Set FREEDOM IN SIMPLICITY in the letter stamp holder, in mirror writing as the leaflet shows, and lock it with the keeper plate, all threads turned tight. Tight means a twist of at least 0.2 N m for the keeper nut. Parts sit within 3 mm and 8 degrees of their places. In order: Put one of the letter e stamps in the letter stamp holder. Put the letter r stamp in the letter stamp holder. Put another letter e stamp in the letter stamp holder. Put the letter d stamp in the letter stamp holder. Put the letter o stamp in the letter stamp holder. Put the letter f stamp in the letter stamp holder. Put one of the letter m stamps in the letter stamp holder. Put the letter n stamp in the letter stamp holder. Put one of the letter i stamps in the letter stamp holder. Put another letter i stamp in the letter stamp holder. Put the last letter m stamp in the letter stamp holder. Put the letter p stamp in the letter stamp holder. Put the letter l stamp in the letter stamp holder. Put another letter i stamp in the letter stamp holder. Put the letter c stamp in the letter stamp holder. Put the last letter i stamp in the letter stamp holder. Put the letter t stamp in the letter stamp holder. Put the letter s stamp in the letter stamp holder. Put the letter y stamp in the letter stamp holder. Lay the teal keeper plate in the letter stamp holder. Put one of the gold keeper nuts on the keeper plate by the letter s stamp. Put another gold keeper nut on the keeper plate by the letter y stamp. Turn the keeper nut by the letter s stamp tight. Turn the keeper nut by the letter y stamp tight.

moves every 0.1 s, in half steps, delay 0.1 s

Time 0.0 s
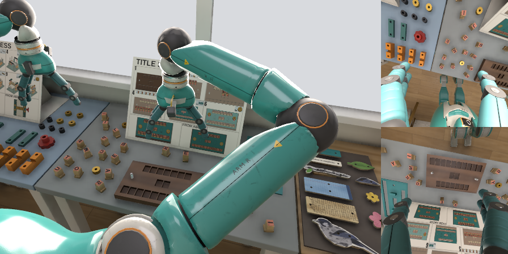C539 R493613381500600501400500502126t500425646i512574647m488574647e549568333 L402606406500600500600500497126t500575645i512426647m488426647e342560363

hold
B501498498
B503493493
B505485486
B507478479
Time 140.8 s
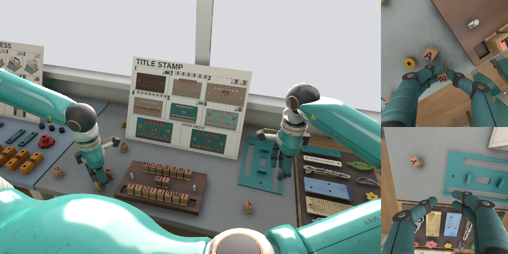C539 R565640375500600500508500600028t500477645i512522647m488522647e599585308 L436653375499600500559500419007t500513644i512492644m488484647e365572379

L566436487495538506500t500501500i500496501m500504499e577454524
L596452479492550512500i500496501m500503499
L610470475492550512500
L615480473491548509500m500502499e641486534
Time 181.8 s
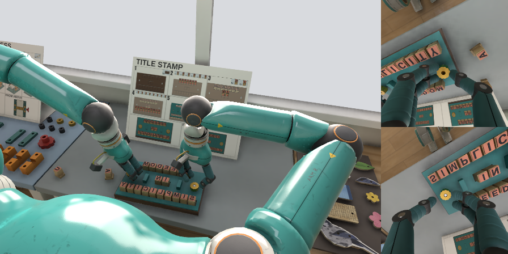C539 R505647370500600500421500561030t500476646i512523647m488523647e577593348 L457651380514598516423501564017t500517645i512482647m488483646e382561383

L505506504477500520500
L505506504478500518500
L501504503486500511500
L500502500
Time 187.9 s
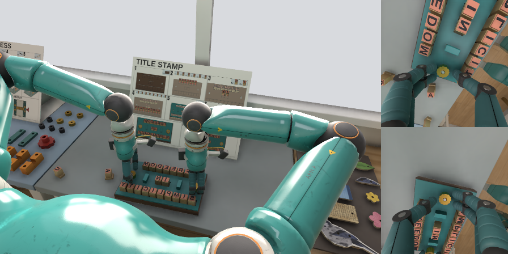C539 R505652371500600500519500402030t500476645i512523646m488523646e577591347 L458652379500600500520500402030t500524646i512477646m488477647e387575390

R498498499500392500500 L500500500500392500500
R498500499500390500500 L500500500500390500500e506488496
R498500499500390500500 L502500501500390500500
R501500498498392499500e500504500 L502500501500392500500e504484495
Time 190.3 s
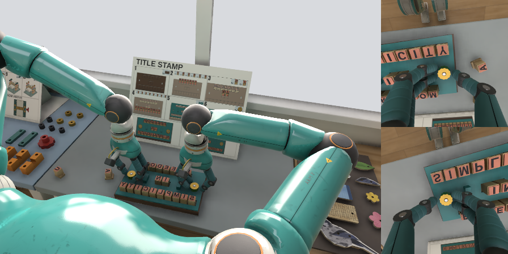C539 R506653370501600500408501540026t500478646i512521646m488521646e577599348 L458653380500600500408500539026t500522646i512479646m488479647e392559385

R500506500t500505500 L501506503t500495500i500504500m500505500
R500506500500504500500i500496500m500496500 L501506503500504500500t500499500i500501500m500501500
R500502500500514500500t500505498i500496499m500496499 L502502501500514500500t500493498i500503499m500504499
R501502498502550501500t500513494i500490496m500490496 L501500498499550502500t500487494i500508497m500509496
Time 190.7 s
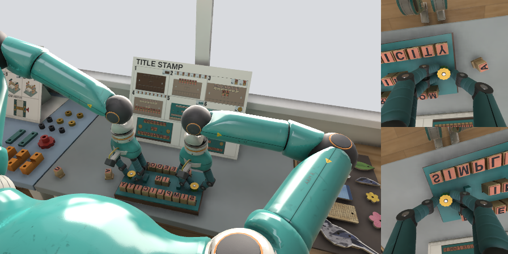C539 R505654370500600500411500545019t500482646i512517646m488518647e577599348 L458654380500600500410500544020t500519646i512482646m488483647e392560385

R501502498502588501500t500519490i500486494m500485494 L500500500499588502500t500481491i500512495m500513494e496512505
R500500500500606500500t500516492i500488495e500492500 L502502501500606500500t500483492i500511496m500511496
R500498500500610500500t500517493i500487496m500485495 L503500499500610500500t500482493i500512496m500512496
R500498500501610498500t500518492i500485495m500484494 L503500499500610500500t500481491i500513495m500513495
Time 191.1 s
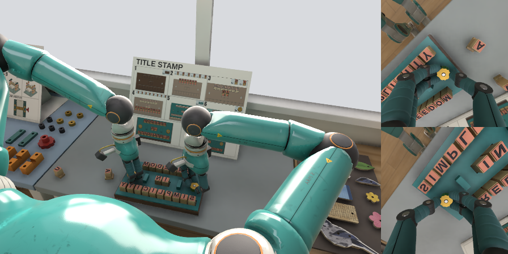C539 R505654370500600500454500589014t500485644i512516645m488516645e577599348 L458654380500600500453500588014t500516644i512485645m488485645e391562386

R502500501501610498500 L503500499499610502500t500480491i500513495e497514507
R502500501502610501500 L503500499499610502500t500481491m500513495
R502500501502610501500t500517492i500487495m500487495e501492498 L503500499500610500500t500484493i500510496m500511496
R502500501501610498500t500516493i500488495 L501500498500610500500i500510497e496512505
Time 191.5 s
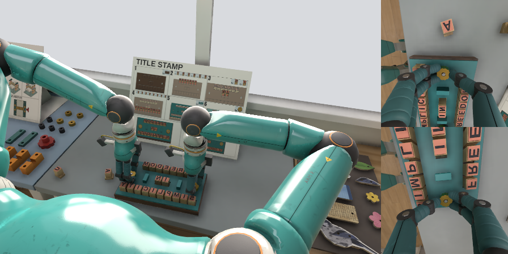C539 R505654370500600500544500590013t500485644i512515646m488516645e577597348 L458654380500600500543500590014t500516644i512485645m488486645e390567388

R502500501501610498500t500515494i500489496m500489496 L501500498500610500500
R504500502500610500500 L501500498502610501500i500511496
R504500500500610500500t500514494i500490496 L501500498502608501500e498510504
R504500500501610498500m500490496 L501500498500608500500
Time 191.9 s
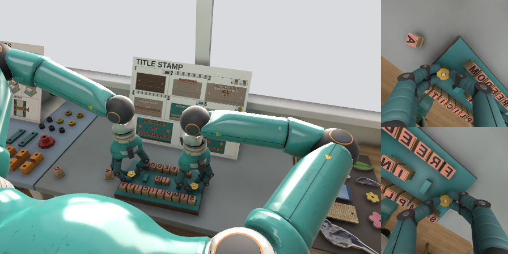C539 R504654371500600500596500528014t500484645i512515646m488515645e577596348 L459654380500600500596500529014t500516644i512485645m488485645e389569389

R504500500501610498500t500514494i500491497m500491497 L501500498499610502500t500485494m500510496
R503500499500610500500t500513495i500492497m500492497e501492498 L501500498499610502500e498510504
R503500499500610500500 L501500498500610500500
R504500500501610498500 L498500499500610500500
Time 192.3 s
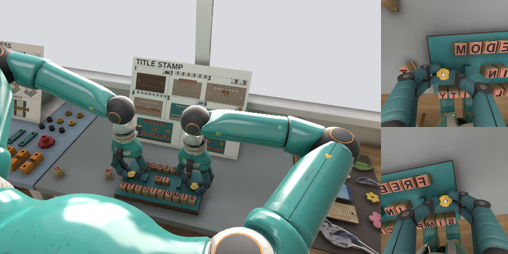C539 R505654371500600500590501457014t500484645i512515646m488515646e577595348 L459654380499600500591500458014t500516644i512484645m488485645e389571390

R503500499501610498500 L498500499500610500500e495510502
R504500497500610500500i500493497 L500500500500608500500
R504500497500610500500t500512495m500492497e502490496 L500500500500608500500t500486495i500510497e497506501
R504500497498608499500 L500500500500610500500m500510497
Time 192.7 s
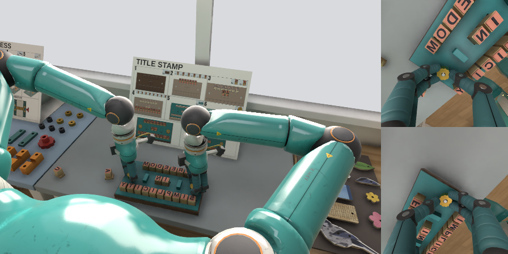C539 R505654371500600501529501404014t500484645i512515646m488515646e577595348 L458654379500600500530500405014t500516645i512485645m488485645e388574390

R504500497500608500500 L500502500499610502500
R504500497500610500500 L500502500499608502500t500487495i500509497m500509497e498510504
R504500497500610500500 L500502500500610500500t500488495i500508497
R502500496500610500500e502486496 L500502500500610500500t500489495i500507497m500508497
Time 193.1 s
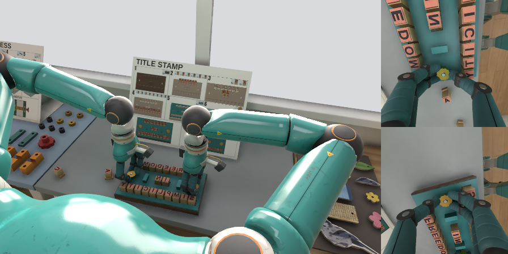C539 R505654371500600500449500414014t500484645i512515646m488516646e577593348 L458654379500600500450500413014t500516645i512485646m488485646e387576391

R502500496500610500500 L500502500499610502500t500490496m500507498
R501500498500610500500 L502502501499610502500i500507498
R501500498500600500500t500513495i500492497m500491497 L502502501500602500500e497508501
R501500498500562500500 L500502500500564500500t500489496i500507498
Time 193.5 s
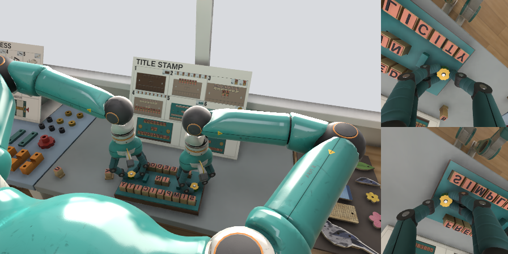C539 R505654371500600500401500487014t500484644i512515646m488516646e577591347 L458654380500600500401500486014t500517645i512485645m488485646e386579392

R501500498500524500500
hold
hold
R500498500t500509497i500493498m500492498 L501500498t500492497i500505498m500505498
R500498500500498500500t500503499i500498499m500497499 Lt500497499i500502499m500502499
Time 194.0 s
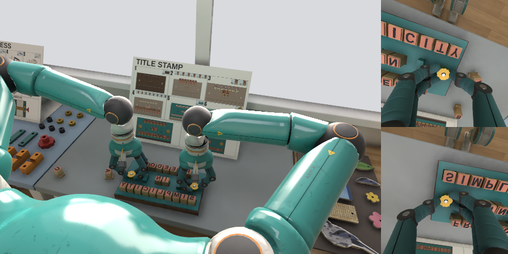C539 R506654371500600500400500498014t500484645i512515646m488516646e577591347 L458654380500600501400500496014t500517645i512485646m488485646e386579392

R500494500500494500500t500499500i500501500m500501500 L501496498498494499500t500501500i500499500m500499500
R500490500500482500500t500498500i500502500m500502500e498488499 L501492498498482499500t500502500i500498500m500498500
R500488500500446500500t500497500i500503500m500503500 L501490498500446500500t500503500i500497500m500497500
R500490500500412500500t500496500i500503500m500504500 L500490500502410501500t500504500i500496500m500496500e502484496
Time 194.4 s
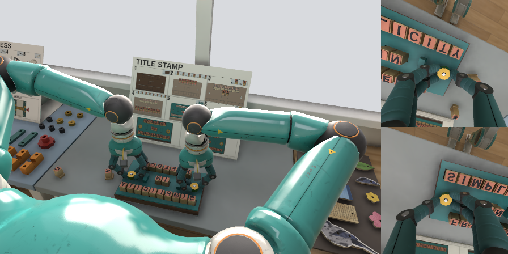C539 R506653371500600500401500486019t500482645i512518646m488519646e577590347 L458653380500600500401500485019t500519645i512483646m488483646e386578391

R500496500498396499500t500496500i500503500m500503500 L502494501500396500500t500504500i500495501m500495500e504482495
R499500502498392499500t500496500i500503500 L503498499501392498500
R499502502500390500500m500501500 L501500498500392500500
R499500502499390502500t500498500i500502500m500501500 L501500498500392500500e504488497
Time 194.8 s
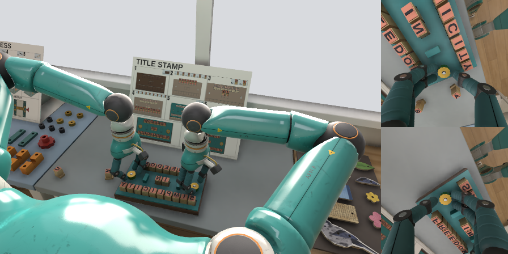C539 R505652371500600500440500420026t500478645i512521646m488522646e577591347 L458652379500600500441500419028t500523645i512478646m488478646e386575391

R498500499497392501500 L500500500500390500500
R498500499500392500500m500501500e499502502 L500500500501390498500e503486495
R499500502500390500500 L502500501501392498500
R500500500500390500500 L502500501500392500500
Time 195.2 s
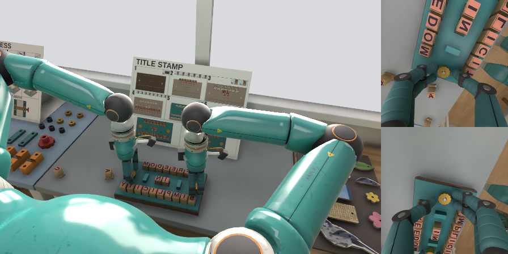C539 R505652371500600500529500404029t500476645i512522646m488523646e577593348 L458652379500600500530500404029t500524645i512478647m488477646e387573390

R498500499500392500500 L502500501500390500500e506486496
R498500499500392500500 L500500500500392500500
R499500497498390499500e499504502 L500498500500392500500
R499500497498390499500 L502500501501390498500
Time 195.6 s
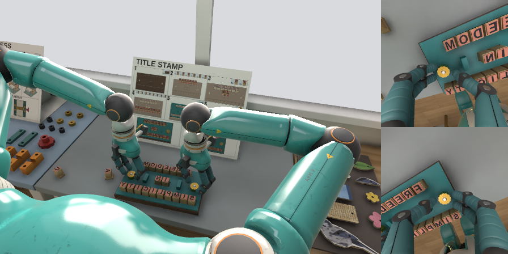C539 R505652371500600500585500447029t500476645i512522646m488523646e577595348 L459652379500600500585500448029t500524645i512478647m488477646e388571389

R500500500499392502500 L501500503501390498500e505482494
R500500500499392502500 L499500502500392500500
R501500498500390500500e500502500 L500500500500392500500
R501502498500390500500 L500500500500392500500e507486495
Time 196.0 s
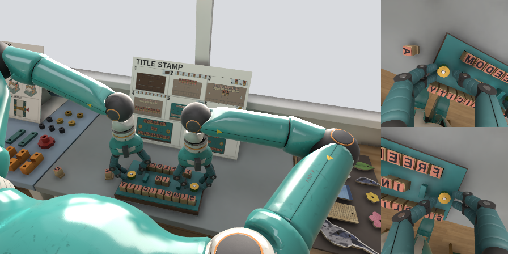C539 R505652370500600500593500537029t500476645i512522646m488523646e577596348 L459652380500600500593500538029t500524645i512478647m488477646e389567388

R500500500498392499500 L499498502500392500500
R501500498498392499500 L499500502500390500500e505482494
R501500498499392502500 L499502502500390500500
R503500499499390502500 L500500500501392498500
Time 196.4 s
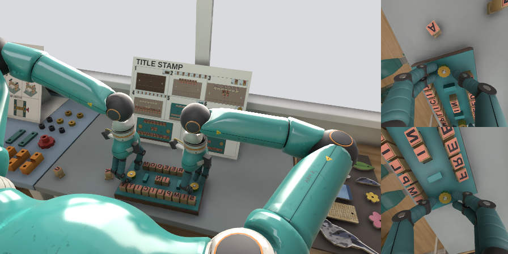C539 R505652370500600500546500589029t500476645i512522646m488523646e577597348 L458652380500600500544500590029t500524645i512478647m488477646e390564387

R503500499498390499500e500504500 L498500499500392500500e504482491
R500500500498392499500t500499500i500501500 L497500501500390500500
R500500500500392500500t500503499i500498499m500497499 L500500500500390500500t500496499i500503499m500502500
R502502501499390502500t500501500i500499500m500499500e501504498 L500502500501392498500t500499500i500501500m500501500e509480491
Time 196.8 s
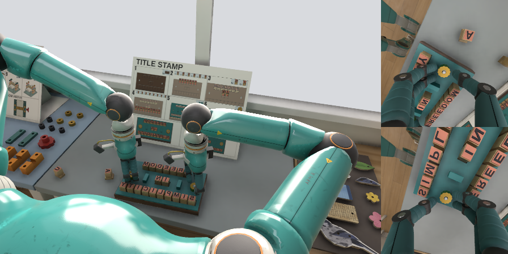C539 R505652370500600500456500590029t500476645i512522646m488523646e577599348 L458652380500600500454500589028t500523645i512478647m488478646e392560385

R502506501498392499500t500505499i500496499m500496499 L498504499501392498500t500497499i500503499m500502499
R501508503498400499500t500510497i500492498m500492498 L499506497500400500500t500501500i500499500m500500501
R499506502500438500500t500499501i500501501m500501501 L498506499500438500500
R502502501500478500500i500503501 L500502500500478500500m500500501
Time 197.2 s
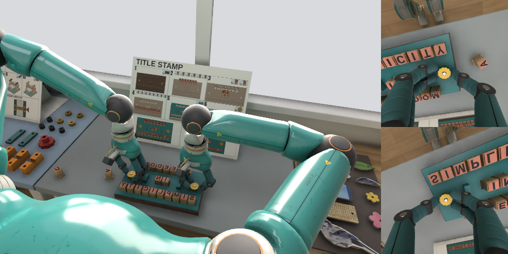C539 R505653370500600500409500542018t500483643i512518645m488518645e577601348 L458653380500600500409500541026t500522645i512479646m488478647e393557384

Ri500504502 L500500500
R500500500t500497501
Rt500504500i500497500m500495500 Lt500497501i500503501m500505500
R500502500t500505500i500495500 L500504500t500496501i500504501m500506500
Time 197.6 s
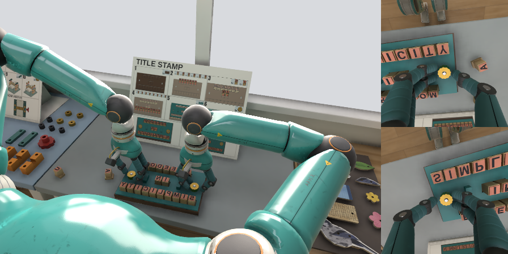C539 R506653370500600500409500541026t500478646i512522647m488521647e577601348 L458653380500600500408500539026t500522645i512479646m488479647e394557384

R500504500t500505500i500494500m500494500 L500506500i500504500
R501506498500504500500t500503499i500498499m500497499 L500506500500504500500t500497499i500502499m500502499
R501504498500514500500t500508496i500494497m500493497 L500502500500514500500t500491496i500506497m500506497
R501502498500550500500t500513494i500490496m500489495 L502502501500550500500t500488495i500507497m500508496e498506504
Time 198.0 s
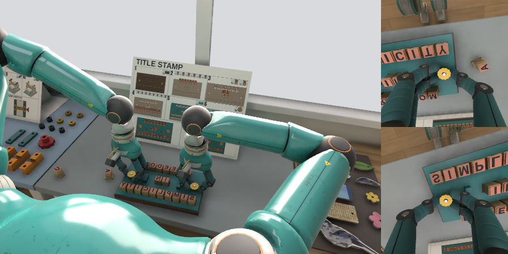C539 R505654370500600500411500545018t500483645i512518646m488518647e577601348 L458654380500600500410500544018t500519645i512483646m488484646e394558384

R501500498500588500500m500488495 L502502501500588500500t500486494i500510497m500511496
R500500500502606501500t500516493i500487495m500485494e501490498 L502500501500606500500t500481492i500513496m500514495
R500500500503610499500t500518492i500486495m500484494 L502500501499610502500t500481491i500515494m500513495
R500500500501610498500t500519492i500485495m500483494 L502500501499610502500t500480491i500516494m500514495e495514506
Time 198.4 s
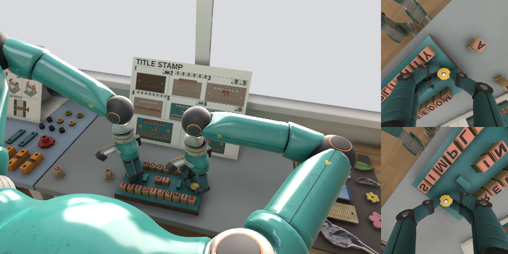C539 R505654370500600500454500589016t500484644i512517646m488517646e577601348 L458654380500600500453500589014t500517644i512484646m488486645e392560385

R500500500500610500500 L500502500500610500500t500486494i500511496m500509497
R500500500502610501500t500518492m500486495 L496504498502610501500t500485493i500513495
R499500502503610499500t500517493i500486495m500488496e501492498 L495504497502612501500t500487495m500504499e493514505
R501500503501608498500t500515493i500487495m500489496 L496504500502610501500i500517494m500504499
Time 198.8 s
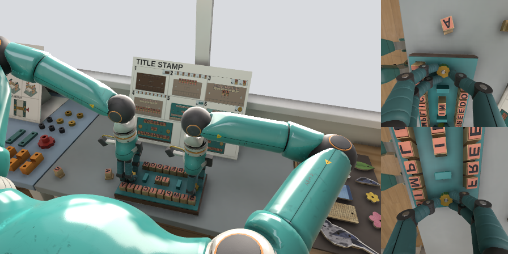C539 R505654370500600500535500594014t500484644i512516646m488515646e577600348 L459654380500600500533500594013t500516644i512481647m488489645e391564387

R501500503500610500500t500514494i500489496m500490496 L496504500502610501500t500488496i500516494m500504499
R501500503500610500500t500513494i500490496m500491496 L495504502502608501500m500504499e493516505
R502500501501610498500t500513495m500492497 L496504503499610502500t500489496i500515494m500503499
R504500502501610498500t500512495i500491497 L498504504499610502500e496510505
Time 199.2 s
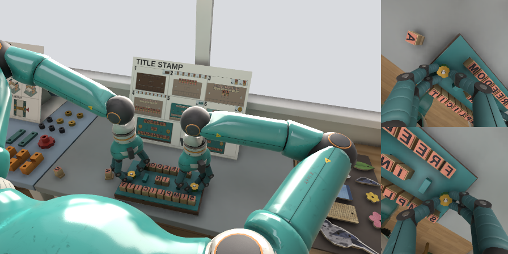C539 R504654370500600500596500528014t500483645i512516646m488514646e576599349 L459654379500600500596500529013t500516645i512482646m488489645e390568389

R504500502500610500500t500513495 L498504504502610501500t500491496i500513495m500502499
R504500502500610500500e501492498 L498504504502610501500t500491497
R504500502501610498500 L500504504500610500500e494512504
R504500502501610498500 L500504504500608500500t500490496i500513495m500504499
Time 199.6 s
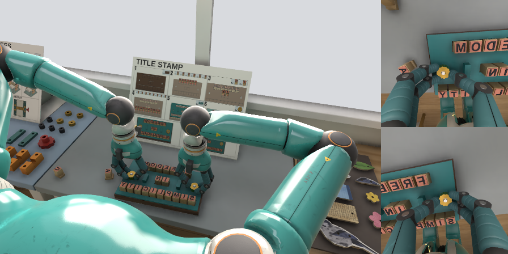C539 R504654371500600500585500448015t500483645i512516646m488514646e577597349 L458654379500600500586500449014t500516645i512482646m488487645e389570389

R504500500501610498500 L503502504500608500500t500489496i500513495m500505499
R504500500501610498500i500492497m500494498 L503502504500610500500e498512504
R504500500500610500500t500513495 L503502504500610500500i500513495m500506498
R505500498500610500500i500493498e504490495 L504502502500610500500
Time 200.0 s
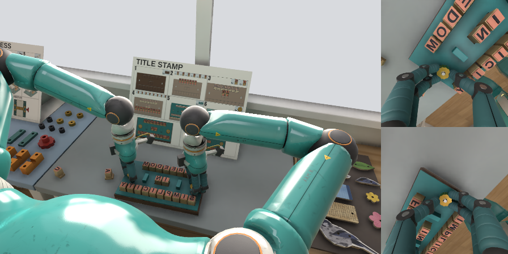C539 R505654371500600500519500402014t500483645i512515646m488514646e577597348 L458654379499600500520500402014t500516645i512483646m488487646e388573390

R505500498500610500500 L504502502500610500500
R505500498501608498500 L504502502501610498500e495508502
R504500497501608498500t500512495i500494498m500494498 L504502500500610500500
R504500497500610500500t500511496 L504502500500608500500
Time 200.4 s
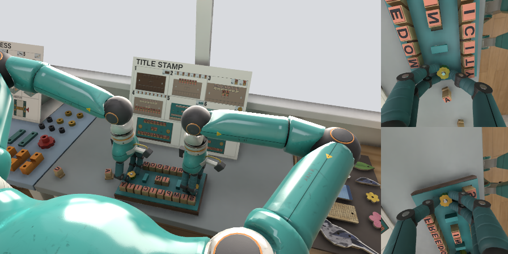C539 R505654371500600500440501420014t500484645i512515646m488515646e577595348 L458654380499600500441500419014t500516645i512483645m488487646e387575391

R504502497500610500500t500510496i500495498 L504502500498608499500e496510503
R502500496500610500500t500509496i500495498m500494498 L503504499498610499500
R502500496501602498500e501486498 L504504497500602500500
R502502496500562500500 L504502497500564500500
